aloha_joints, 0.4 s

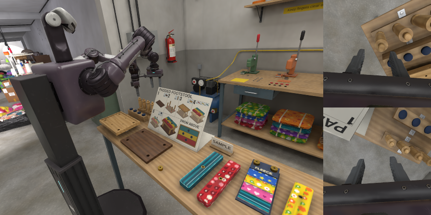R joints 123 10 -130 71 -69 41 130, 592 -109 255, 0 0 -100, -28 96 0, 50. L joints 107 9 -129 59 -67 33 98, 624 126 156, 0 0 -100, -69 -73 0, 50. Torso joints 777. Base. Camera -318 -804 589, 73 54 -41, 55 -83 -10
[1.874, 0.153, -2.248, 1.030, -1.161, 0.567, 1.708, 0.45, 2.141, 0.171, -2.272, 1.231, -1.205, 0.718, 2.277, 0.46, 0.777, 0.000, 0.000, 0.000]

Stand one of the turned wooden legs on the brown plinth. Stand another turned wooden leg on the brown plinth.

[1.876, 0.155, -2.247, 1.033, -1.160, 0.567, 1.707, 0.45, 1.970, 0.096, -2.217, 1.202, -1.134, 0.575, 2.388, 0.46, 0.777, 0.000, 0.000, 0.000]
